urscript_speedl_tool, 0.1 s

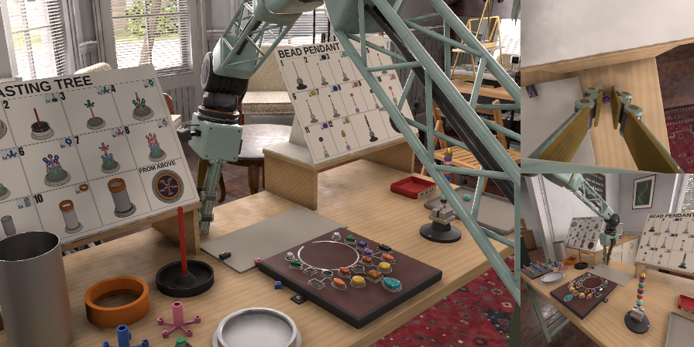R -144 530 1140, -19 98 -8, -37 0 93, 15. Base. Camera 559, -1 34 94, 100 2 0

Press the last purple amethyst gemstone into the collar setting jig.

speedl(in_tool([0.000, 0.003, -0.031, -0.03, -0.01, -0.01]), a=5)
rq_move(242)
set_base([0.000, 0.000, 0.00])
